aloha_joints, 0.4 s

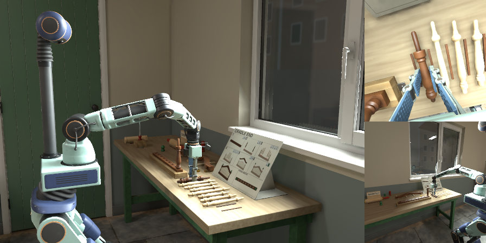R joints 16 74 57 73 117 -65 46, 621 147 26, 0 0 -100, 1 -100 0, 24. Torso joints 326. Base. Camera -91 -1441 592, 38 92 -15, 93 -38 0
[0.272, 1.294, 0.988, 1.276, 2.050, -1.128, 0.801, 0.17, 0.326, 0.000, 0.000, 0.000]

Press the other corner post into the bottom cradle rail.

[0.299, 1.234, 0.997, 1.354, 2.037, -1.094, 0.847, 0.00, 0.326, 0.000, 0.000, 0.000]
